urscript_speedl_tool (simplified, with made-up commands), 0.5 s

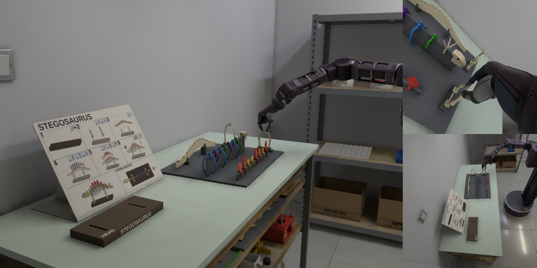R 286 360 1695, 0 100 0, -90 0 43, 4, tips 13 27 104, 13 51 105, 6 37 54, -8 33 50, -18 33 45. Base. Camera 474, 0 22 98, 100 0 0

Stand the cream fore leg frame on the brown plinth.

speedl(in_tool([-0.043, 0.002, -0.145, 0.04, 0.00, 0.18]), a=5)
rq_move(255)
set_thumb([0.000, 0.000, 0.000])
set_index([0.000, 0.000, 0.000])
set_middle([0.000, 0.002, -0.003])
set_ring([0.000, 0.001, -0.003])
set_little([-0.001, 0.002, -0.003])
set_base([0.000, 0.000, 0.000])
